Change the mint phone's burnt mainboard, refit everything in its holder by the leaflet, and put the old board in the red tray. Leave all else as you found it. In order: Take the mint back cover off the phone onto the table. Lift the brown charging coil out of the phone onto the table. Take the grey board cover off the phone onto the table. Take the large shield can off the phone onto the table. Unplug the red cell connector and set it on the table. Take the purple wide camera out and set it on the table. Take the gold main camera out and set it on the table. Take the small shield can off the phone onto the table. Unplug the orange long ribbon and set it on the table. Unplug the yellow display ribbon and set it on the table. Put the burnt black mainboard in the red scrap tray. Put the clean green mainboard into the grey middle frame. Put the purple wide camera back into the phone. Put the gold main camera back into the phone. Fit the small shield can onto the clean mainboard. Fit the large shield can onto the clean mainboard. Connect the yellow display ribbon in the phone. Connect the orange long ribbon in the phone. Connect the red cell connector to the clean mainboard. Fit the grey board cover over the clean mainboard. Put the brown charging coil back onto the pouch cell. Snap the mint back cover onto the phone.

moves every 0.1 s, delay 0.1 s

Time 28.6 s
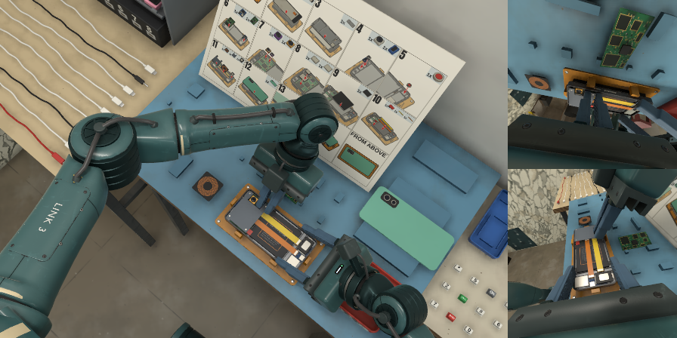C570 R516707290435555552562499578063e576675190 L505707307469587461578499438008e450649310

L501499501
L501496501
L500495501
L500496501
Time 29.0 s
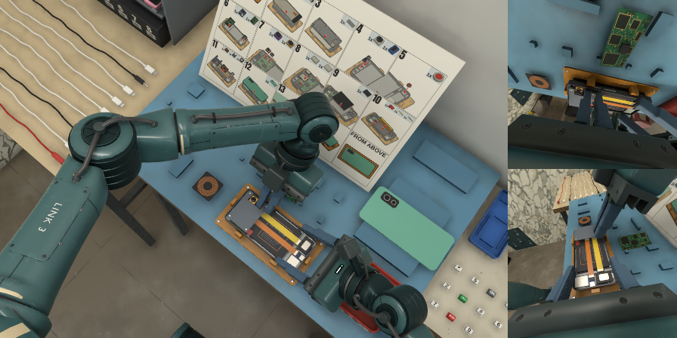C570 R516707290435555552562499578063e576675190 L505705308469587461578499438008e450648311

hold
hold
hold
L493501506
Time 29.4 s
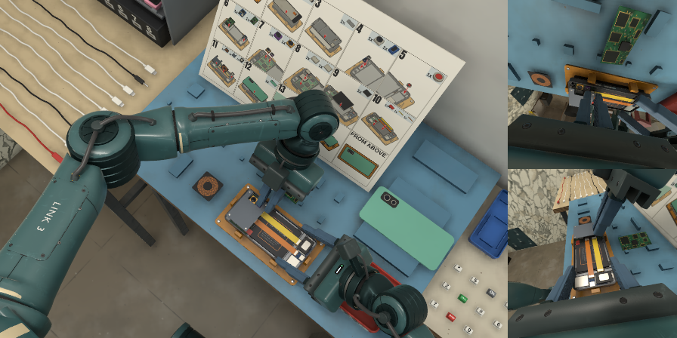C570 R516707290435555552562499578063e576675190 L505704308469587461578499438008e450648311

L485501512
L475501519
L469501524
L465501527500499500500
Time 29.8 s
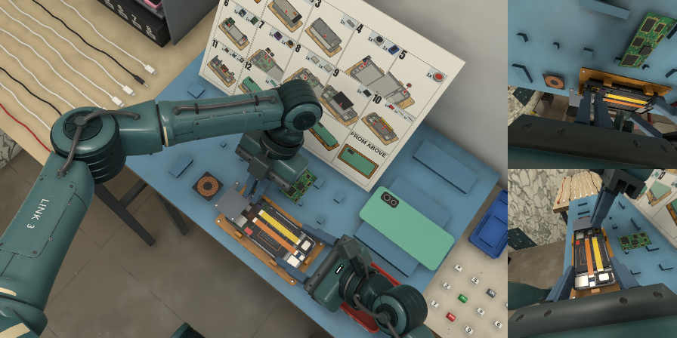C570 R516707290435555552562499578063e576675190 L495704314470587461578499438008e441647313

L464501527
L464501527e473492504
L465502526500500500500
L468504525
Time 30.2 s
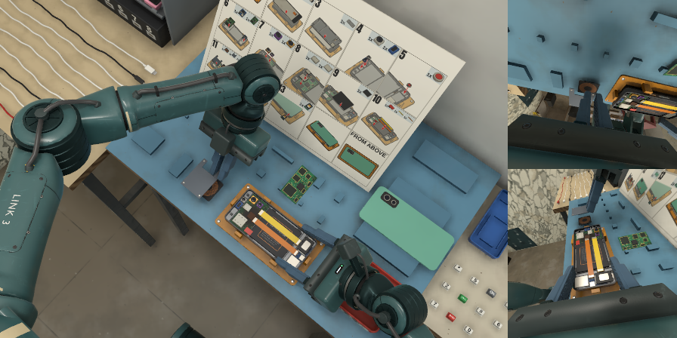C570 R516707290435555552562499578063e576675190 L480705325470587461579499439008e430645314

L473509521500500499500
L483515513
L493519506501500500500
L499516502
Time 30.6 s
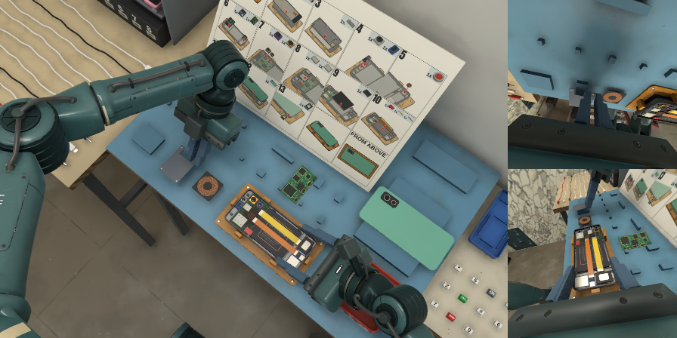C570 R516707290435555552562499578063e576675190 L472710331471588461579499439008e425646314

L500510501
hold
L501502501
hold
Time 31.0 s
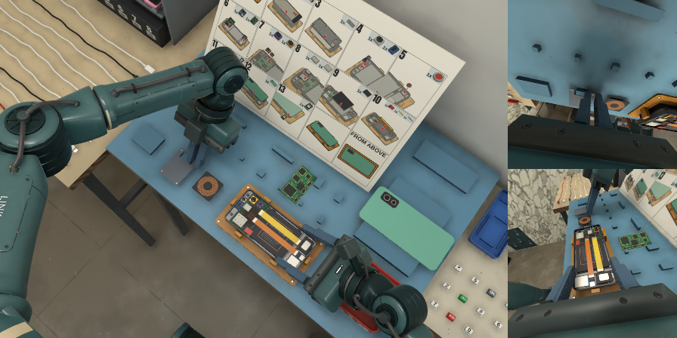C570 R516707290435555552562499578063e576675190 L471712331471588462579499439008e425647313

hold
hold
L501501501500499499510
hold
L500501501500500500500
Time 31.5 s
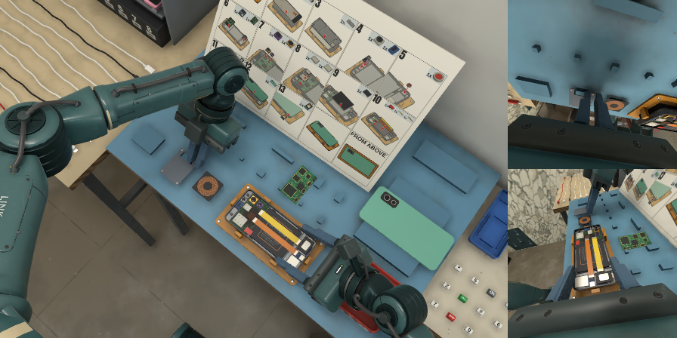C570 R516707290435555552562499578063e576675190 L472712331472588462579499439017e425647313

hold
L500498500
L500492500
L501486500
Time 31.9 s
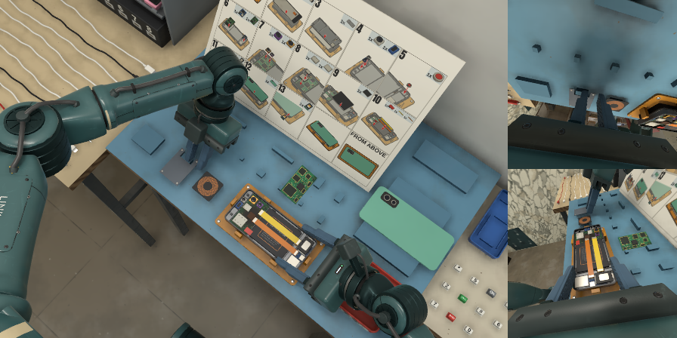C570 R516707290435555552562499578063e576675190 L472712331472588462579499439018e425647313

L504483497
L510486488499500501507
L518492476
L525497468499501501500e511501500
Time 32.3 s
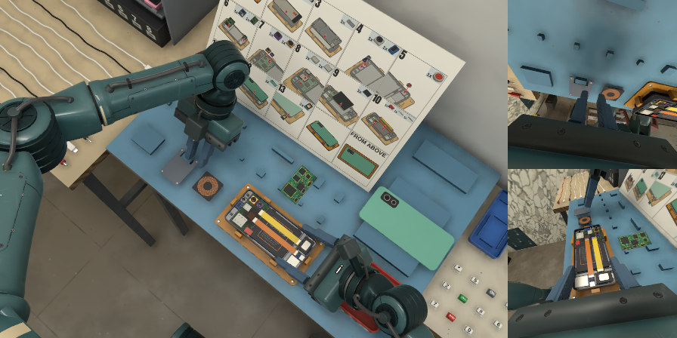C570 R516707290435555552562499578063e576675190 L473706328471588462579499439021e424645314

L526499465e514502500
L527500465499500501500e516504499
L525501466
L523501469499500501500
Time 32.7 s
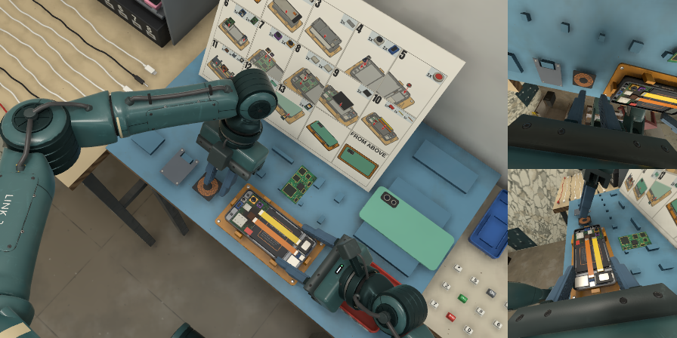C570 R516707290435555552562499578063e576675190 L486704312470587461579500438025e431647314

L519501475
L514502482
L509503489499500501500
L505503494
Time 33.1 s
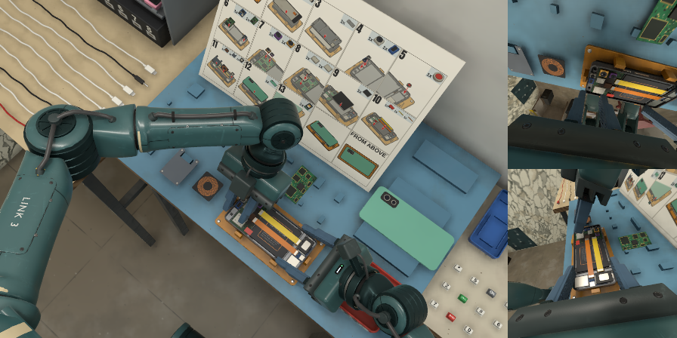C570 R516707290435555552562499578063e576675190 L493705303469587461579500438025e437649313

hold
L501501501
hold
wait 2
L500503501500501499500
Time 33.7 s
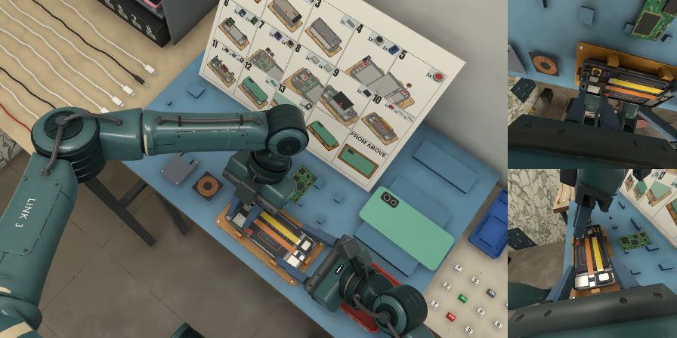C570 R516707290435555552562499578063e576675190 L494705302468586460579500438025e437649313

L500506501
L500509501
L501509501
L501506501
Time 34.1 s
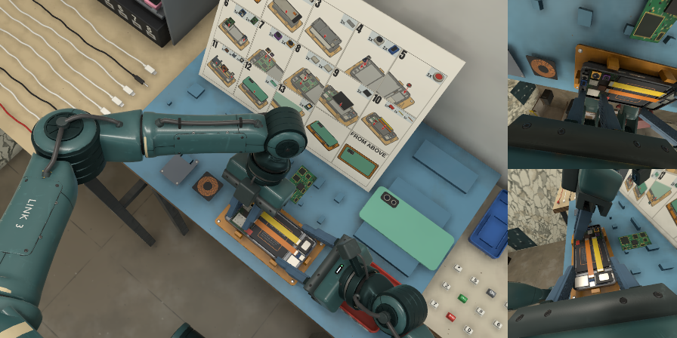C570 R516707290435555552562499578063e576675190 L494707302469586461578500438025e437650312

hold
hold
L500502501500500500494
hold
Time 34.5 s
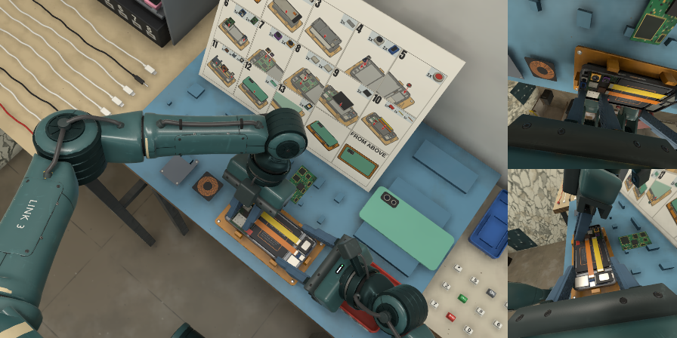C570 R516706290434554552562500578063e576675190 L494708302469586461578500438023e437650312

L501502500500500499494
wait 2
L500502501500500500494
L500501501
L500499501
L501498501
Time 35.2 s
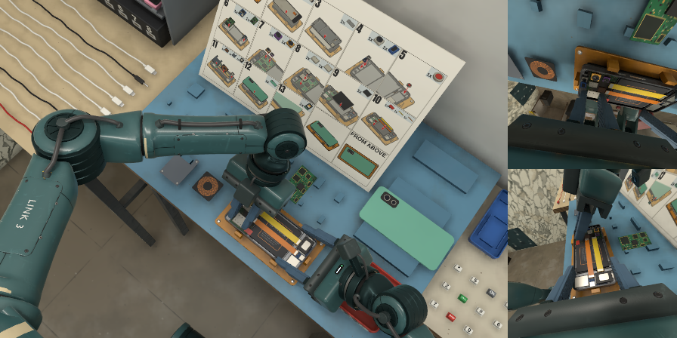C570 R516707290435555553562499578063e576675190 L494708302469587461578500438021e437650312

L501497500
hold
L500500501
L500498502
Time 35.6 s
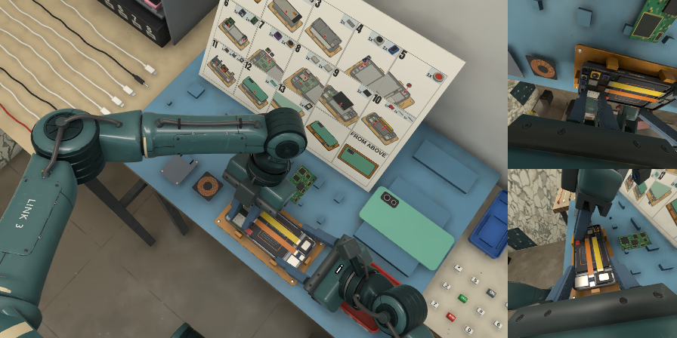C570 R516707290435555552562499578063e576675190 L494707301469587461578500438021e437650312

L500495501
L501495501
hold
hold
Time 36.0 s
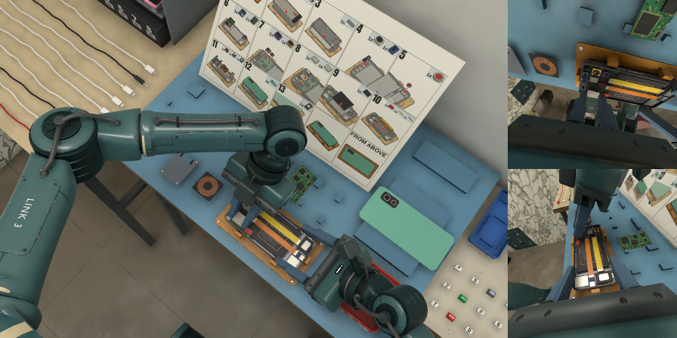C570 R516707290435555552562499578063e576675190 L494705302469587461578500438021e437649313

L500501500
hold
L500501501
hold
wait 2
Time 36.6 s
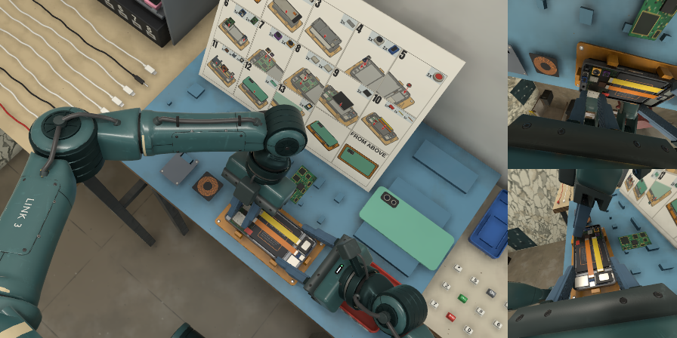C570 R516707290435555552562499578063e576675190 L494705302469587461578500438021e437649313

L496499509500500500505
L492498518
L486499529
L482500536e491492503
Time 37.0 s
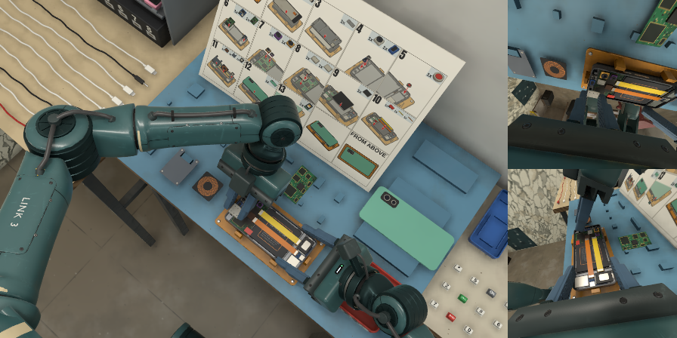C570 R516707290435555552562499578063e576675190 L490704308469587461578500438021e434648313

L480501541e492491503
L480501542
L479501542500500501500
L479502541
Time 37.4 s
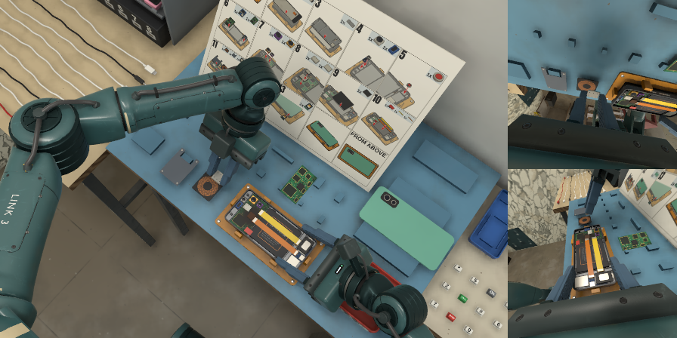C570 R516707290435555552562499578063e576675190 L481704325469587461578500438021e431645314

L483509535
L487517527
L493522515
L498522506
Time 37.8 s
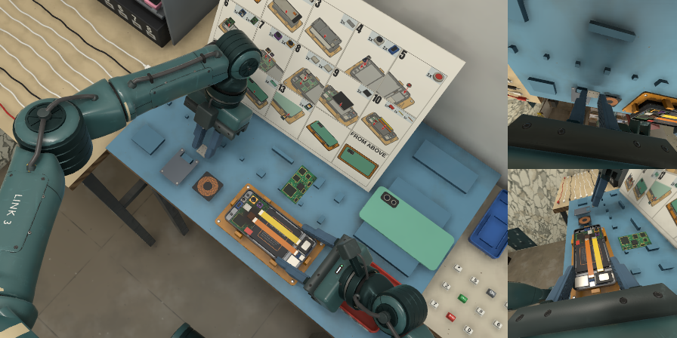C570 R516707290435555552562499578063e576675190 L475708336469586461578500438021e433646314

L501517501
L501510501
L500505501
hold
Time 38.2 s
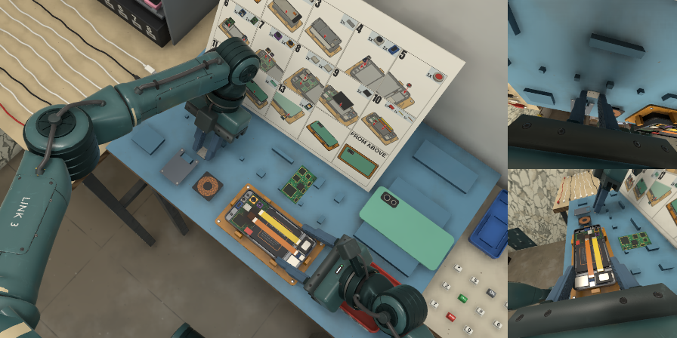C570 R516707290435555553562499578063e576675190 L475714337469587461578500438021e435648313

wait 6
L500503501500500500515
L500503501500500500509
L501503500
hold
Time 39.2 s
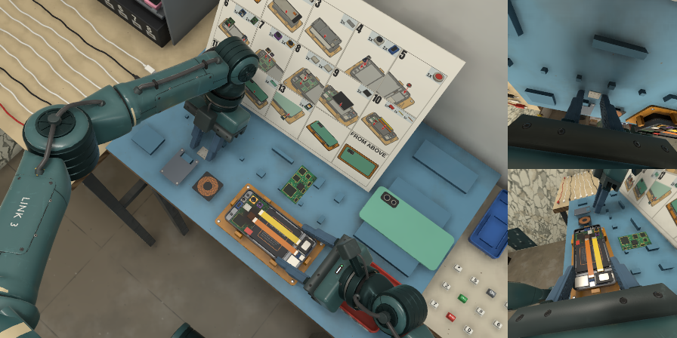C570 R516707290435555553562499578063e576675190 L475714337469587461578500438030e435648313

L501502499
L501497499
L501490499
L501482500499500500500
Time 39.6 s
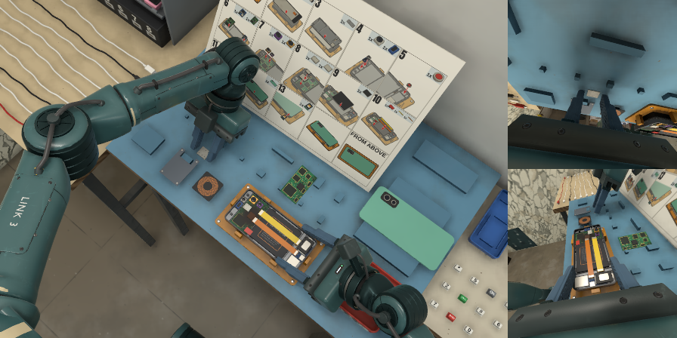C570 R516707290435555553562499578063e576675190 L475712336469587461578500438030e434648313

L503480496499500499489
L510484482498500499500e492492502
L517490469498500499500
L521496462499500499500
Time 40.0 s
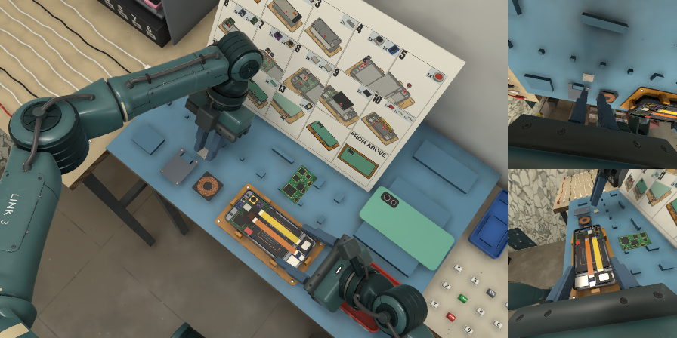C570 R516707290435555553562499578063e576675190 L479705329470587460578498437019e431645314

L522499460499500498500
L522501459498500499500
L522501459498499499500
L521501460498499498500
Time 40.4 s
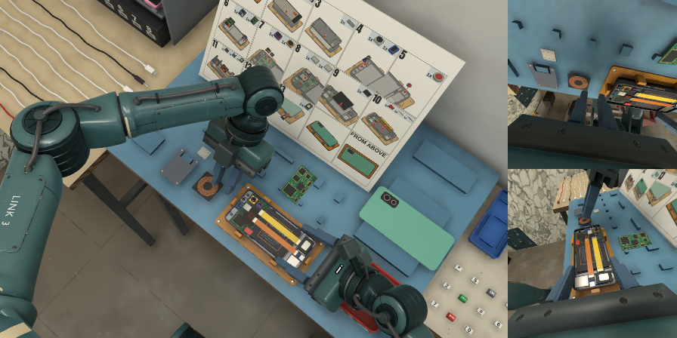C570 R516707290435555552562499578063e576675190 L488705312472587459578496438019e432648313

L519501463498500498500e507505498
L517501468e510501499
L514501475498500499500e508501499
L509502484e504504498
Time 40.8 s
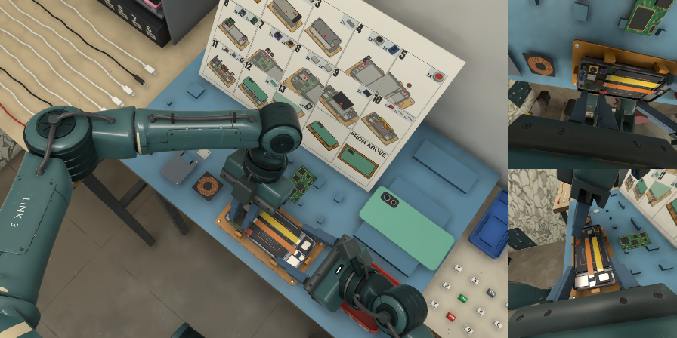C570 R516707290435555553562499578063e576675190 L495705298474586457578493438019e436649313

L505503491498500499500
L503502497499500499500
L501502500
hold
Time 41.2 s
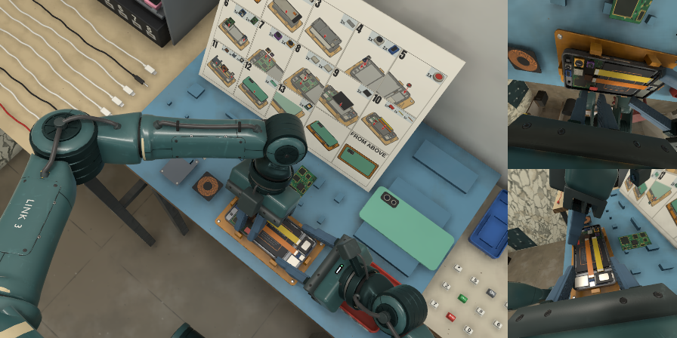C570 R516707290435555552562499578063e576675190 L497705296475586456578491438019e436650312

hold
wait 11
L501503501
L501505500
L501508500
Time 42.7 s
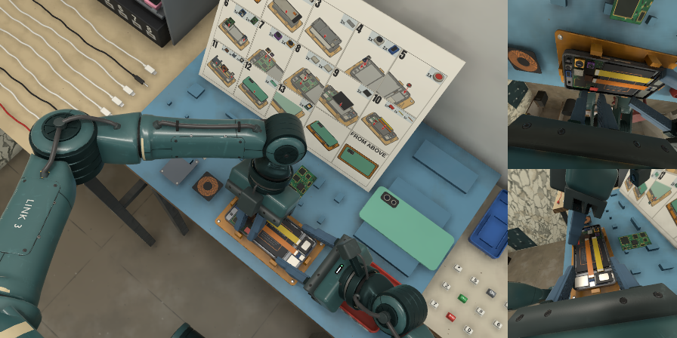C570 R516707290435555552562499578063e576675190 L497706296475586456578491438019e436651312

L501508501
L500506501
hold
hold
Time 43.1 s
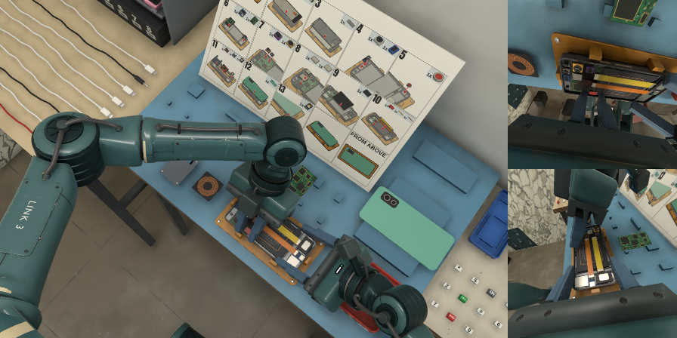C570 R516707290435555553562499578063e576675190 L497708296475586456578491438019e437651312

L500503501500500500496
hold
hold
L500503501500500500496
hold
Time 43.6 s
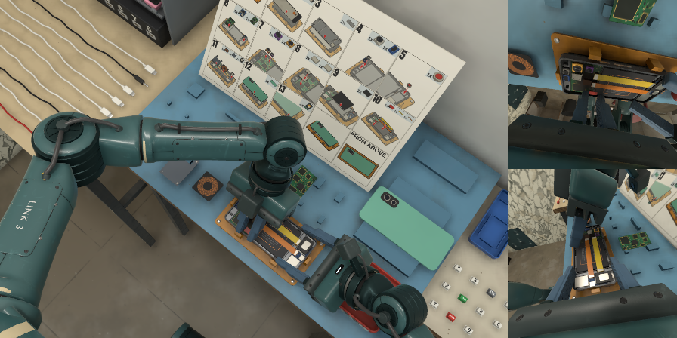C570 R516707290435555553562499578063e576675190 L497708296475586456578491438014e436651312

L500504501500500500497
hold
L500503501500499501497
L500503501500499501497
L500501501500500500497
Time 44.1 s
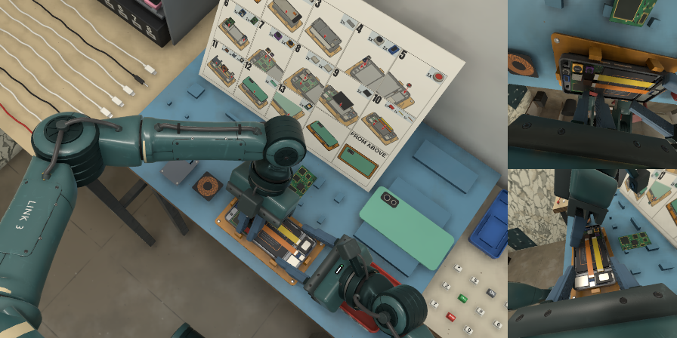C570 R516707290435555553562499578063e576675190 L497708296475586455578491438013e437651312

L500498501500500500497
L500498501500500500497
L501499501500500500497
L501500501500500500497
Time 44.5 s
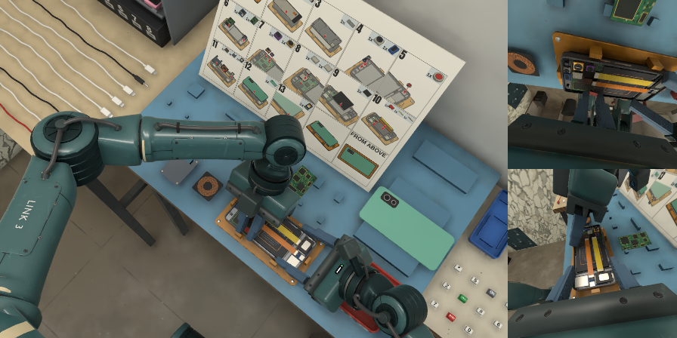C570 R516707290435555553562499578063e576675190 L497707296475586456578490438013e436651312

L501499501500500500497
L500496501500500500497
L500495501500500500497
L500496501500500500497
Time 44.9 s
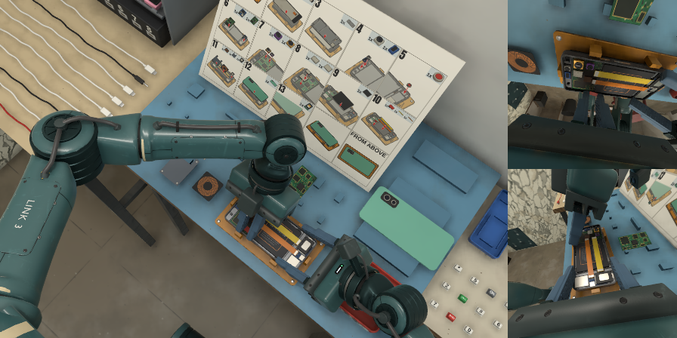C570 R516707290435555553562499578063e576675190 L497705296475586456578491438013e436651312

L500499501500500500497
L500501501500500500506
hold
L501501500
hold
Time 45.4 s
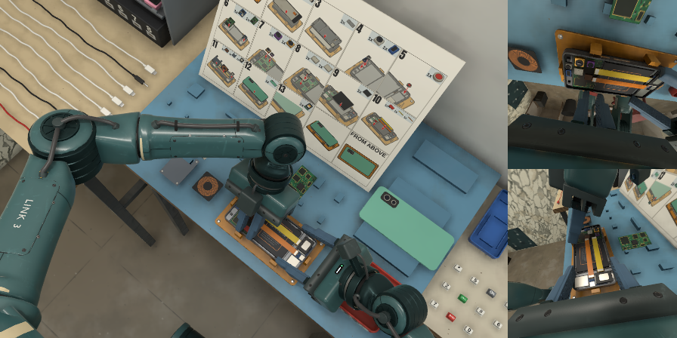C570 R516707290435555553562499578063e576675190 L497705296475586456578491438013e436650312

hold
hold
L498499510499500501508
L495498520
L492498531
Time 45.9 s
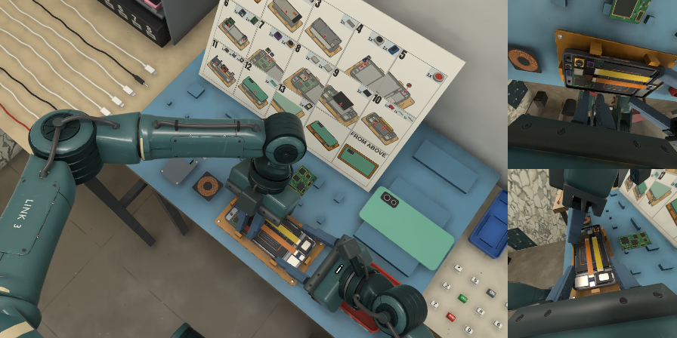C570 R516707290435555553562499578063e576675190 L496705297475586456578491438013e436650312

L489500539
L488501544
L488502544
L489509539
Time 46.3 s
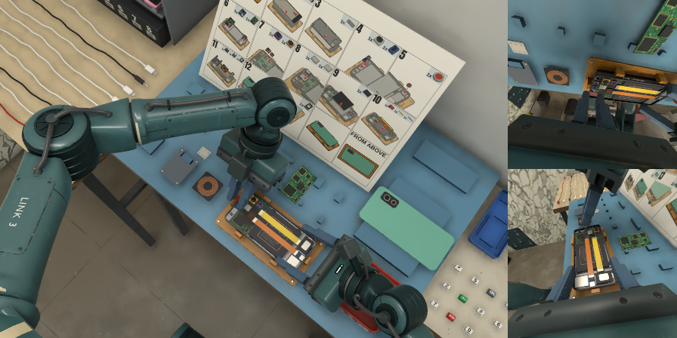C570 R516707290435555552562499578063e576675190 L491704314475586455578490438013e435648313

L492516530
L496522517
L499523506
L500518501
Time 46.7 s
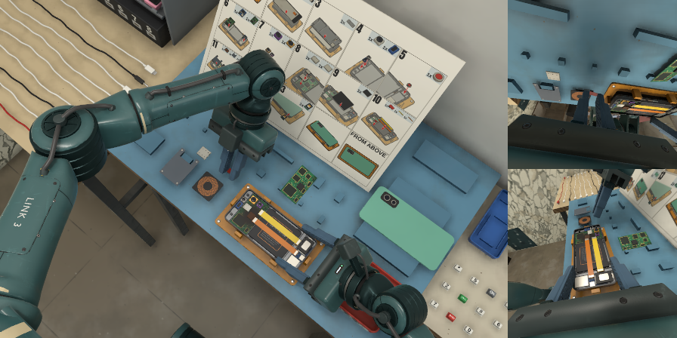C570 R516707290435555552562499578063e576675190 L488711324475586455578490438013e438650312

L500510501
hold
L500503501
hold
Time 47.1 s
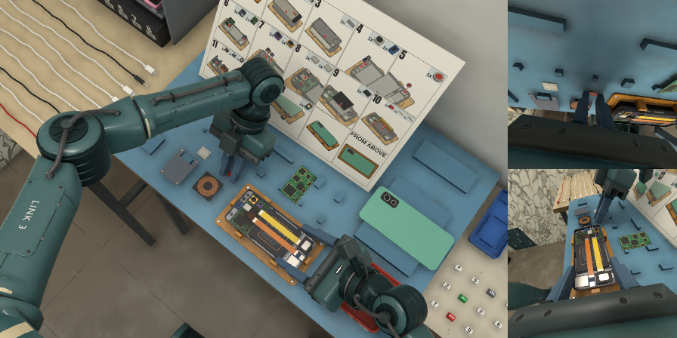C570 R516707290435555553562499578063e576675190 L488714324475586455578491438014e439651312

hold
L500503501
hold
hold
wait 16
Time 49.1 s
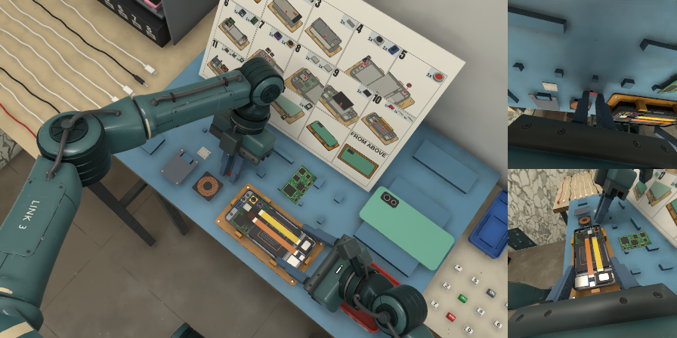C570 R516707290435555553562499578063e576675190 L488714324475586455578491438014e439651312

L500503501500500500515
L500503501500500500509
hold
hold
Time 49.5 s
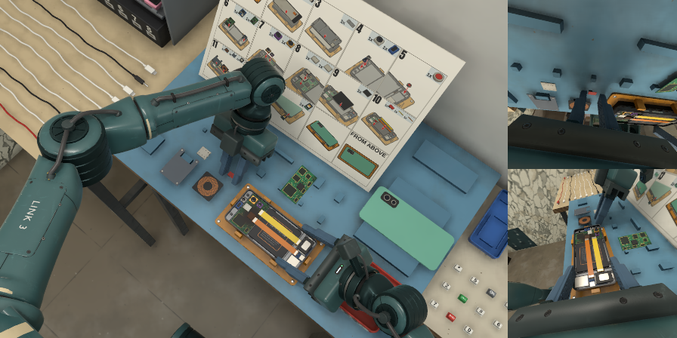C570 R516707290435555553562499578063e576675190 L488714324475586455578490438022e439651312

hold
L498498502
L498492502500499501500e497493503
L501486500501494501500
L504483497502488501489
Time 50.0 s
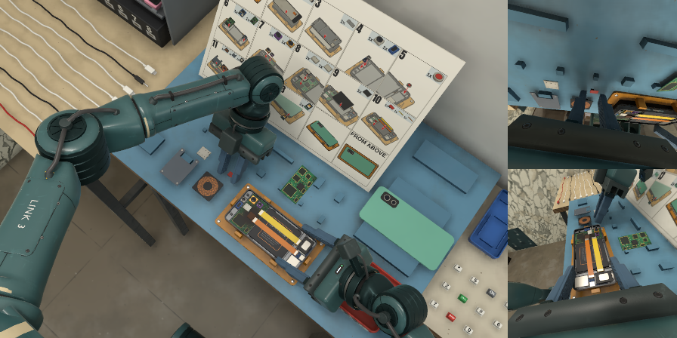C570 R516707290435555553562499578063e576675190 L488711324475586455579491439023e437649313

L510484489503485501500
L518487480503485502500
L523493473503485502500
L524498472503485501500
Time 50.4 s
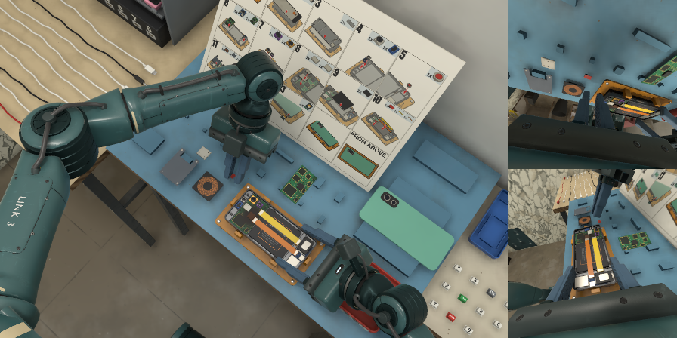C570 R516707290435555552562499578063e576675190 L493705318483588455590495456012e434648313

L521501476503485501500
L518502480503484501500
L513503487503484501500e497501500
L508504493502485502500e495500500
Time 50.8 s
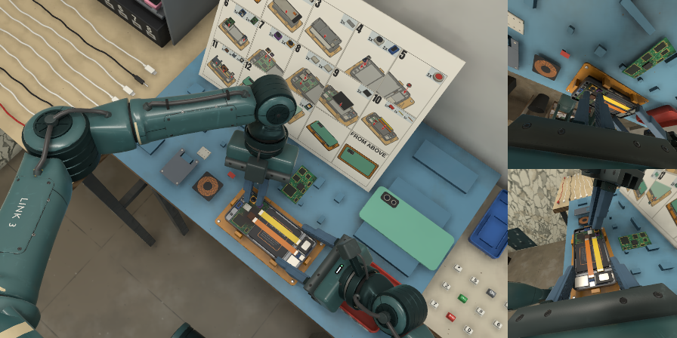C570 R516707290435555552562499578063e576675190 L502705308491590457597499478012e434649313

L504503498501491501500e496500500
Le498500500
L500501501500499500500
hold
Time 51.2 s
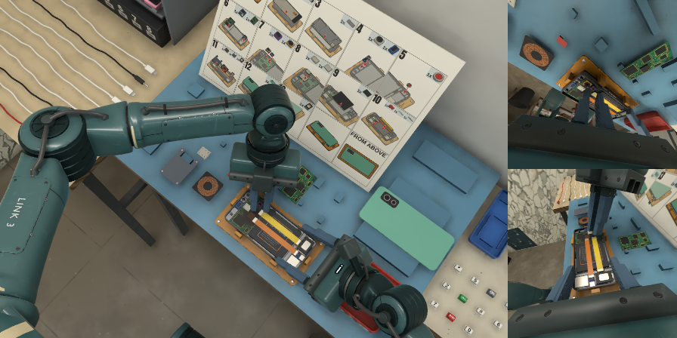C570 R516707290435555552562499578063e576675190 L503705307495590457599500489012e433649313

hold
hold
L501503501500501500500
L501505501501501499500
L500506500
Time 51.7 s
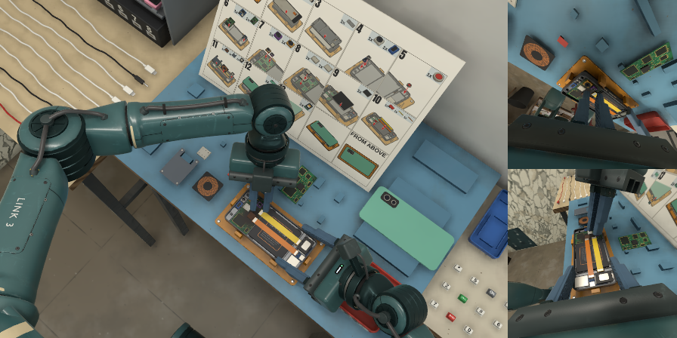C570 R516707290435555552562499578063e576675190 L503706307495590458599500489012e433649313

L500506501
L500504501
hold
L501502501499500500497
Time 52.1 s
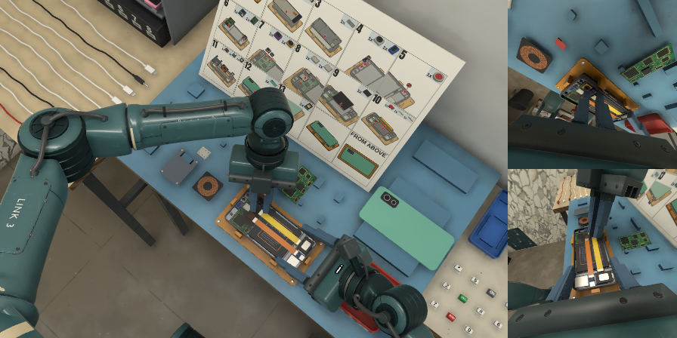C570 R516707290435555553562499578063e576675190 L503707307496591458599500488012e433650313

L501502501499500500507
L501502500500500500497
hold
hold
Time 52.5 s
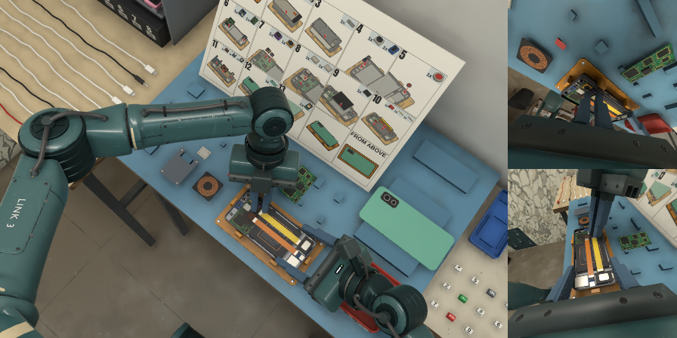C570 R516707290435555553562499578063e576675190 L503707307495591458599500488007e433650313

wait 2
L503502500
L504501500
L505496500
L504491500
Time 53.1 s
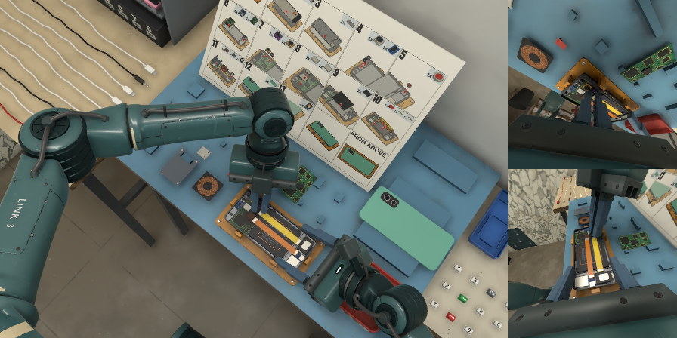C570 R516707290435555553562499578063e576675190 L503707307495591458599501488006e434650313

L502492500
hold
hold
hold
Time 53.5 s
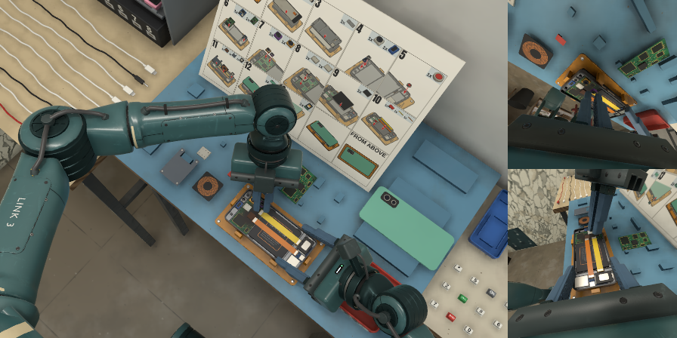C570 R516707290435555552562499578063e576675190 L504705307495591458599500488006e433649313

L495499508500497500500
L488497515500495500500
L479498524500494500500
L472500530499493500500
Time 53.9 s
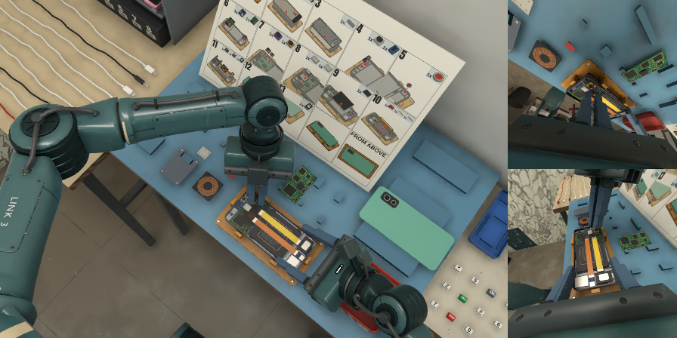C570 R516707290435555553562499578063e576675190 L499703312498591458600500494006e428648313

L468501534499493500500
L468501534500493500500e476493500
L468502534500494501500e481492500
L468501535500494501500
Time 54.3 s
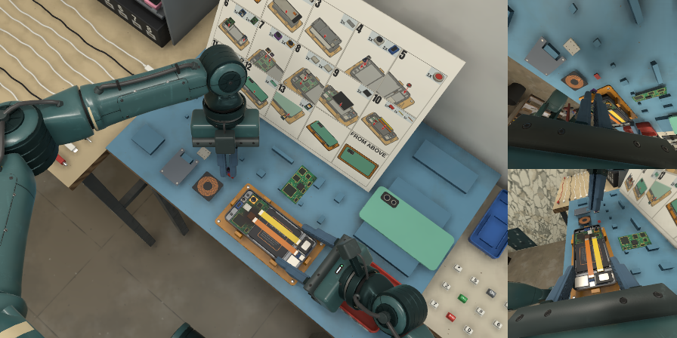C570 R516707290435555553562499578063e576675190 L485704326502591458600500504006e418646313

L468501535500493500500
L468501534500493500500
L469502535500494500500
L470503534500494501500
